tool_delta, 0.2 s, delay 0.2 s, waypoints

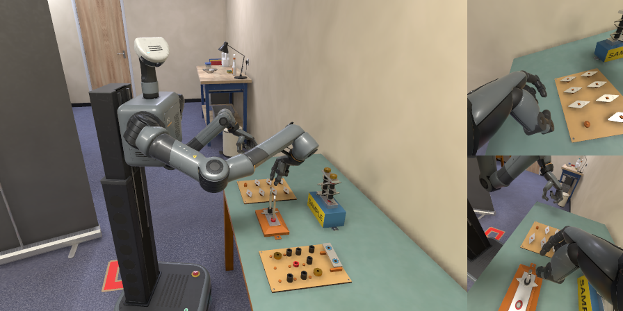R 166 579 1066, -34 93 -9, -6 7 100, 13, tips 16 26 124, 25 67 125, 6 44 74, -13 41 66. L 69 611 1408, 6 94 -34, -93 -7 -35, 16, tips 17 -24 108, 26 -68 109, 6 -44 75, -13 -40 67. Base. Camera 754, 0 40 91, 100 0 0

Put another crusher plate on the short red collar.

R471538509488502535501t500500500i500499500m500501499r500500500 L500500500500500501499t500500500i501499501m500500500r500500500
